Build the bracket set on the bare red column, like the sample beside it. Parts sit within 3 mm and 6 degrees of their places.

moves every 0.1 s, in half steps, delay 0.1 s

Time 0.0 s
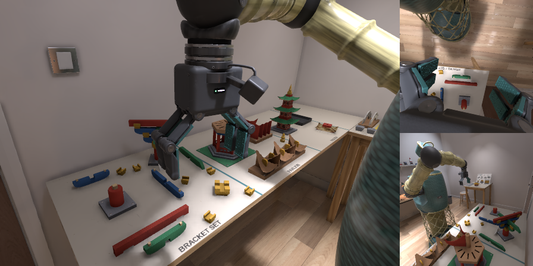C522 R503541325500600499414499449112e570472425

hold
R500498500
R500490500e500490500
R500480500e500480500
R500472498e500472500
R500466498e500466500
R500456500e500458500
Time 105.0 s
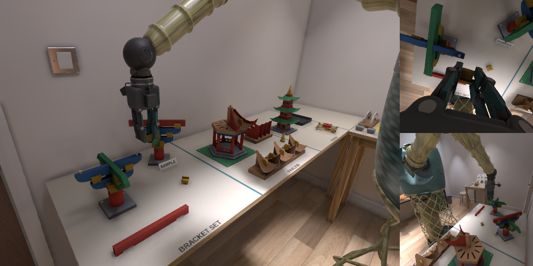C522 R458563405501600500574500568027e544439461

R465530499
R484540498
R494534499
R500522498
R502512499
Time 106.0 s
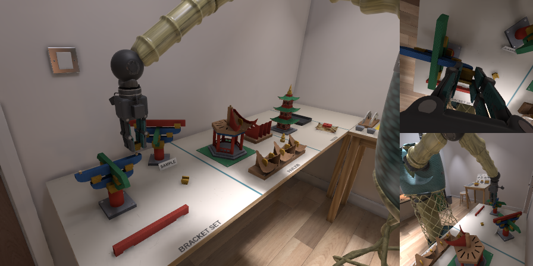C522 R451571405500600500574501567027e536446457

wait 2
R500508500
R500514500
R500516500
R500512500
R500510500
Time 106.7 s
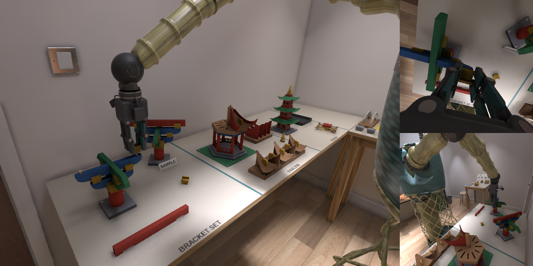C522 R451574405500600500574501567027e535447457

R500510500
R500508498
R500504498
hold
R502500500
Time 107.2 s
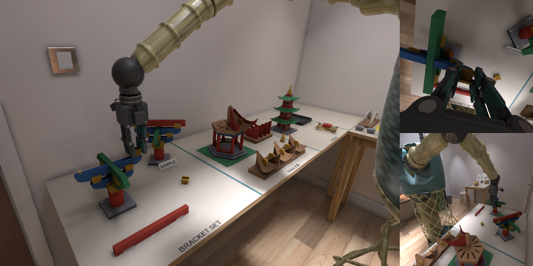C522 R451576405500600500574500567027e535448457

hold
hold
R498500500500498498510
hold
hold
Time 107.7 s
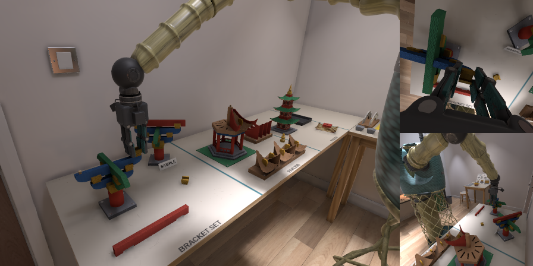C522 R451577405500600500574500568035e534449457

hold
hold
hold
R502476499
R504452501
R513442505500494502500
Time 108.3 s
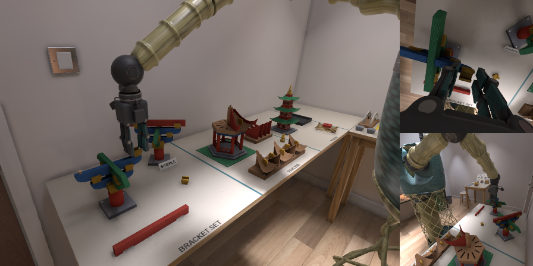C522 R451573406500600500574500568037e535447457

R526454511500484500503
R542478521500474500500
R557504527500468500500
R562522530500466498500
R564534531500464498503
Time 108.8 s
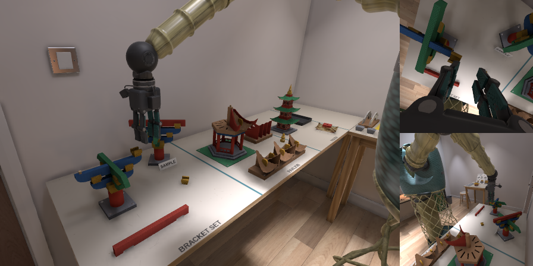C522 R462567411500600500558500582040e546442463

R562548530500464500500
R562562530500464500500
R564568531500464498500
R562570530500466500504e533540525
R559574527500470500500e533540525
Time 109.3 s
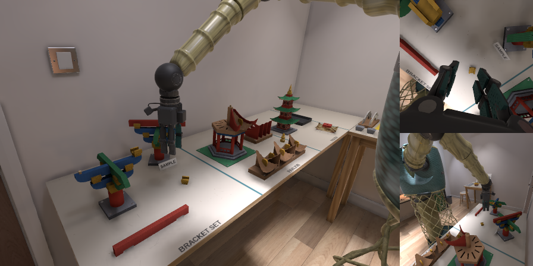C522 R480583420500600500526500597045e556448471

R550574523500478500500e517540515
R533568515500488500500e502536507
R515558506500494500500e490534499
R506544501e486524497
R502532500e490520498
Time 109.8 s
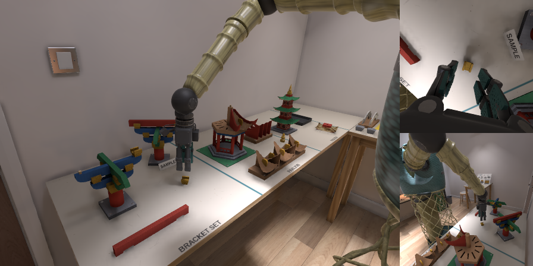C522 R489601424500600500511500599047e560459475

R500520500
R500512498
R500506498
hold
hold
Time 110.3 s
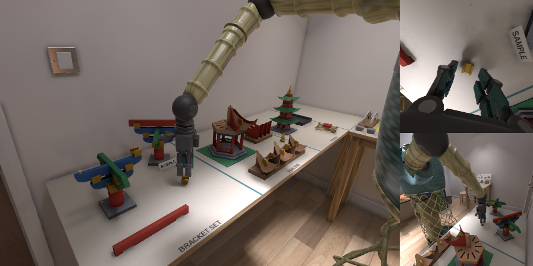C522 R490606425500600500511500599047e558462474

hold
hold
R500518502
R499538504500502500500
R499544504
R500538502
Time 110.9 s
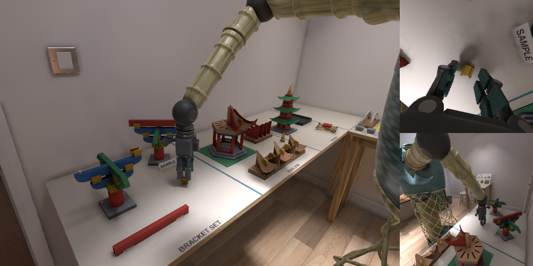C522 R489611425500600500512500599047e556465474

R500528500
R502518499
R500508498
hold
hold
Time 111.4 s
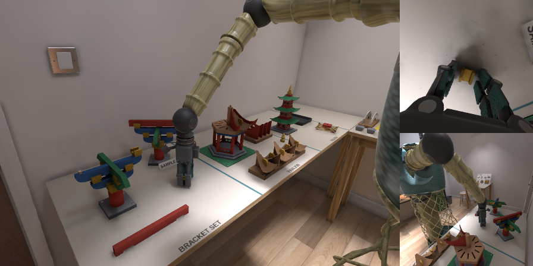C522 R489617425500600500512500599047e554469473

R500500500500500500476
hold
hold
hold
R500500498
hold
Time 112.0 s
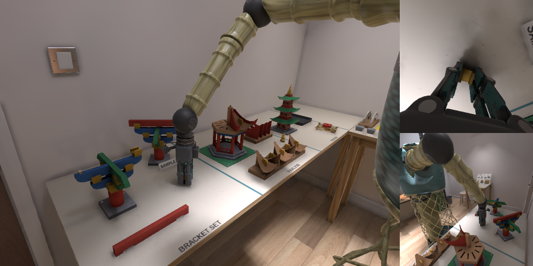C522 R489617425500600500512500599026e554469473

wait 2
R499474498
R495448497500498500500
R483426487500494500500
R471414476500488498500
R456408470500484498500
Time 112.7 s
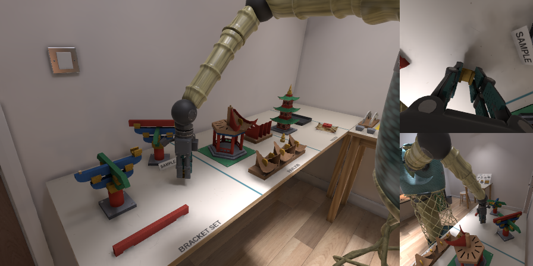C522 R488607424499600500510500599026e556463473

R447410464500482498500e485454486
R446414462500480500500
R445416463500480500500
R445416463500480500500
R442416461500478500500
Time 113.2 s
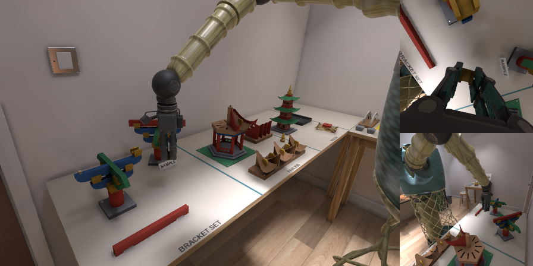C522 R474583415500600500493500600026e551450469

R437426455500476500500
R432440452500474498500
R421460445500470500500
R414476441498468500500
R412484441500468500500
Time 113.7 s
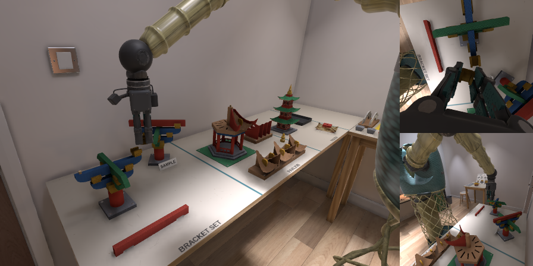C522 R456565402500600500469500595026e540442459

R412486441500468502500
R414486439500468502500
R414488441500468502500
R419494444500474502500
R430504451500480502500
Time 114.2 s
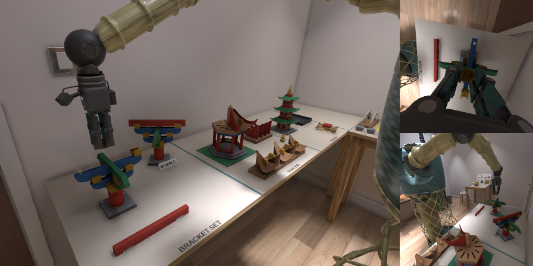C522 R432560385501600500441500581026e521447443

R453526467500488502500
R473542483
R489544495
R497534497502500500500
R500522498
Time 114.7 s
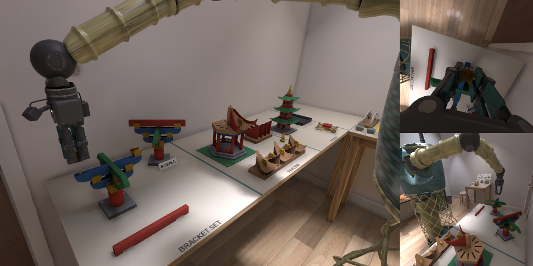C522 R420568377500600500433500574026e511455434

R500512500
hold
R502502500
R502502500
hold
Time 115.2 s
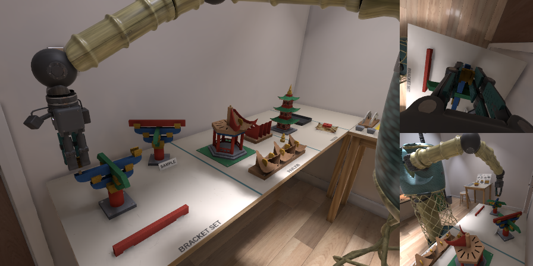C522 R420571377500600501433500574026e510457433

hold
hold
hold
R501510502
R501520504
R501520502500502500500
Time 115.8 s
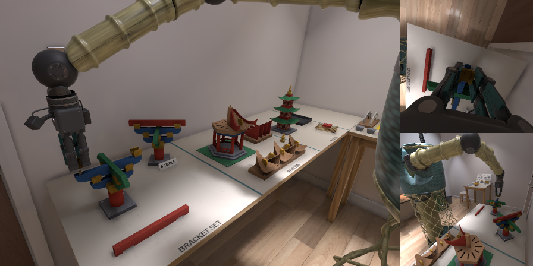C522 R420572377500600501433500574026e510458433

R500514500
R500510498
R500510498
R500508500
hold
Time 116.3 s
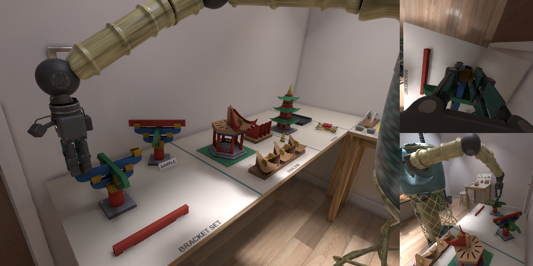C522 R420576378500600501434500575026e510460432

R500502500
hold
hold
R500500500500500500510
hold
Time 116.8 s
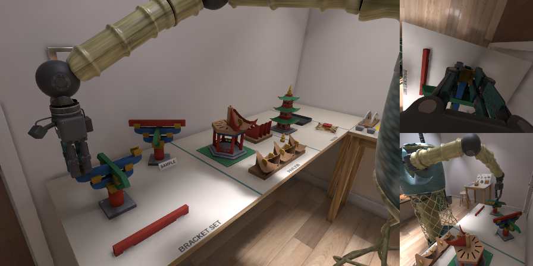C522 R420577378500600501434500575027e509461432

hold
hold
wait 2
R502476499
R505452497
R516444494
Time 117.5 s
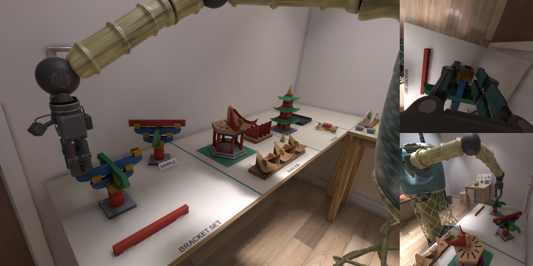C522 R420574378500600501434500575037e510459433

R534454488
R557474477
R578498468
R592512463498500500500
R597516460
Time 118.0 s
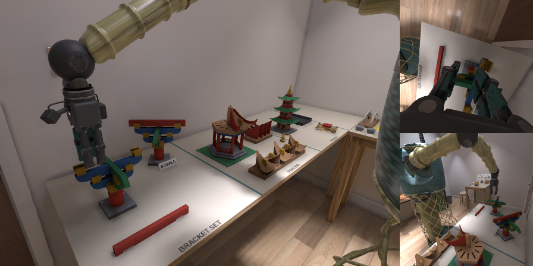C522 R435567372500600501434499575037e515449437

R599518461
R594526462
R579548466
R560568476e492530500
R541582484e484550496
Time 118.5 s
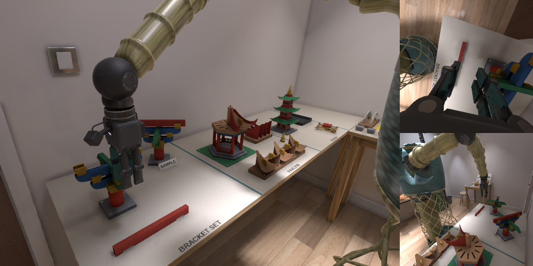C522 R459576363500600500434500575037e518447440

R527588490
R516578494
R507564496
R502546499
R502534499
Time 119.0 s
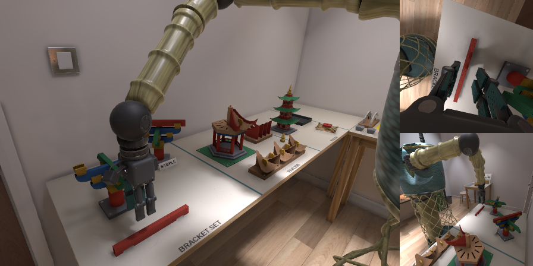C522 R465597361501600500434501575037e514460438

R500520500
R500512498
hold
R500502500
hold
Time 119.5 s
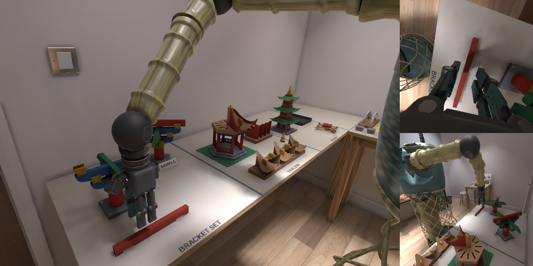C522 R465601360500600500434500575037e513464437

hold
hold
R508524508
R515550516
R515560516
R510556509
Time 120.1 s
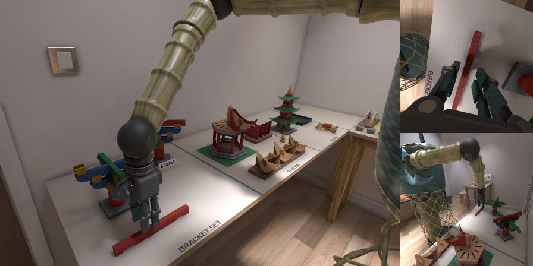C522 R467608363500600500434501575037e513467438

R503544503
R502530500
R500514500
hold
hold
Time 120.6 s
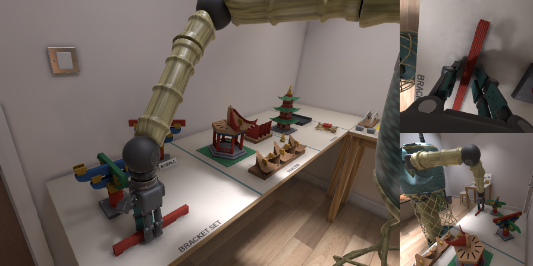C522 R468617364500600500434501575037e512474436

R500498498502500500475
hold
hold
R500500500
hold
